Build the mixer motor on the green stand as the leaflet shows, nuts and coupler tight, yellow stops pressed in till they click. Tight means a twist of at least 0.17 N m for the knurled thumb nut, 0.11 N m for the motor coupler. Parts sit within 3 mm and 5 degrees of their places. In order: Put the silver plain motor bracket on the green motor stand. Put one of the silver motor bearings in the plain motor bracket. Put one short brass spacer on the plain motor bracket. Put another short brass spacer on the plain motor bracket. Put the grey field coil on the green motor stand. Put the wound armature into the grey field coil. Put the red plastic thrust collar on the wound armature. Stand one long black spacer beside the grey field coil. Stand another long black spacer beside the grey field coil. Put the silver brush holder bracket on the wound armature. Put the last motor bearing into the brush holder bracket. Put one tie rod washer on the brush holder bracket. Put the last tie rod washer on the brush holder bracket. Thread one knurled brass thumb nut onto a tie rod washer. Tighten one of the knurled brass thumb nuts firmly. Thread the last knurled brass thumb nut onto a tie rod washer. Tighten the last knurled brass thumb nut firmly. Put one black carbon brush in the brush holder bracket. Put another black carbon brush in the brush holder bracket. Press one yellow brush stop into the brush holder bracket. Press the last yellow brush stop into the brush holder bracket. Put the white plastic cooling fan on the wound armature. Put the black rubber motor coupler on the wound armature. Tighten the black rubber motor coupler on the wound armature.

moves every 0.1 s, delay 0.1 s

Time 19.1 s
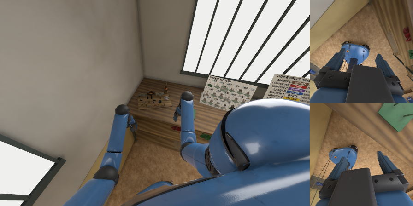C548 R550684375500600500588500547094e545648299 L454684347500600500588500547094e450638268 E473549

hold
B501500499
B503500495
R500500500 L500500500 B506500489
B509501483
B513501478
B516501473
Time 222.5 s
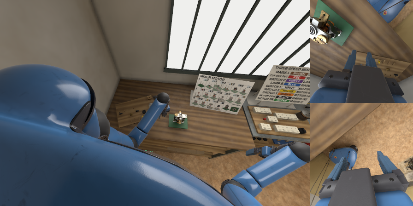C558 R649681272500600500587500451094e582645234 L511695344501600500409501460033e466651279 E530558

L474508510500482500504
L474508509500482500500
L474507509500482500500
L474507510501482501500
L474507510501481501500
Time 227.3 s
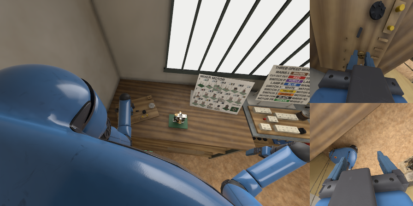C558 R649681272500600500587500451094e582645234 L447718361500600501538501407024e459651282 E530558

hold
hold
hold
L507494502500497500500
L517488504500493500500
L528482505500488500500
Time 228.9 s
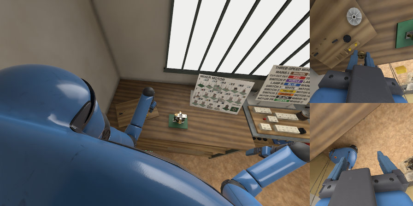C558 R649681272500600500587500451094e582645234 L492697357500600500588501452024e465650283 E530558

L545487495500482500500
L545487497499481500500
L545487499499481499500
L545487501500481499500
L545487502500481499500
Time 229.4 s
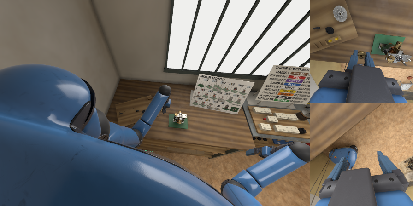C558 R649681272500600500587500451094e582645234 L517690355500600500599500486024e473648290 E530558

L545487503500482499500
L545488503500482500500
L545490503500481500500
L544493501500482499500
L538499495500483499500
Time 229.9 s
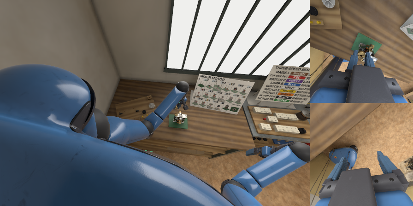C558 R649681272500600500587500451094e582645234 L541684357499600500598501521024e488642300 E530558

L531506488501486499500
L521512482501492499500
L513515478500497500500
L508514480
L506510486
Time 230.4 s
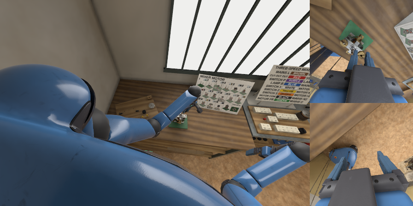C558 R649681272500600500587500451094e582645234 L557688350500600500591500541024e495639300 E530558

hold
L500501498
L500500500
hold
hold
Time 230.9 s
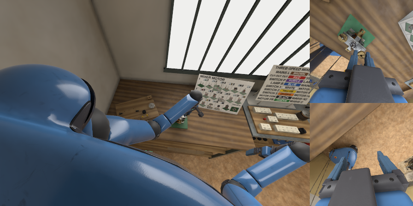C558 R649681272500600500587500451094e582645234 L558691346500600500591500541024e495640298 E530558

hold
hold
L500503500
L500506499500499499500
L500506499
L500504500
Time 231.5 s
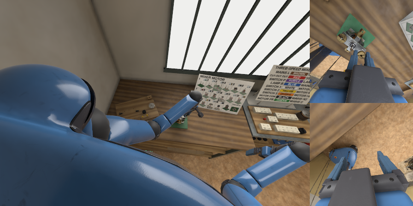C558 R649681272500600500587500451094e582645234 L558693346500600500591500541024e495640298 E530558

L500502500
hold
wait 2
L500502500
L500505500500502500500
L500503500500514500500
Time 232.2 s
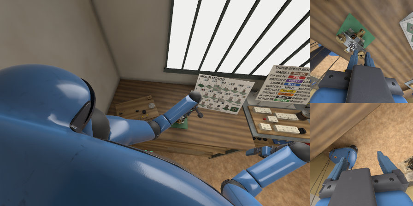C558 R649681272500600500587500451094e582645234 L559694346501600500591500542024e495640298 E530558

L500501500500527500500
L500501500500540500500
L500501500500550500500
L500501500500555500500
L500501500500555500500
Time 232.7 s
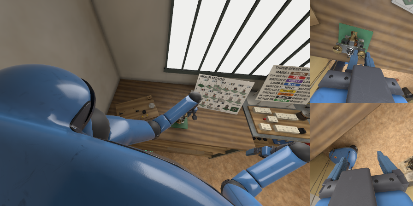C558 R649681272500600500587500451094e582645234 L559695347500600500599500485024e495640298 E530558

L500501500500555500500
L500501500500555500500
L500501500500555500500
L500501500500555500500
L499501500500556500500
